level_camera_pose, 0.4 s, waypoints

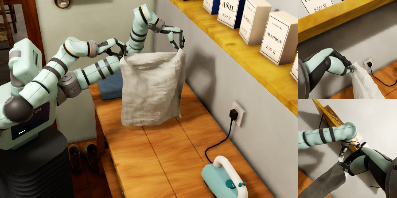R -83 627 1153, 66 71 23, 66 -70 26, 0, tips 13 35 102, 17 47 105, 4 48 104. L 152 628 1224, 37 87 -32, -91 26 -33, 0, tips 12 -31 105, 18 -41 105, 2 -42 106. Camera 1924, 2 59 81, 100 -4 0
R479657538566571523566430526000t500500500i500500500m500500500 L538657556537587468409526467000t500500500i500500500m500500500

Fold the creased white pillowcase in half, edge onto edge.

R479656538567571523566429526000t500503499i500497498 L538656556537587468410526466000t503476490i497515493m503508495
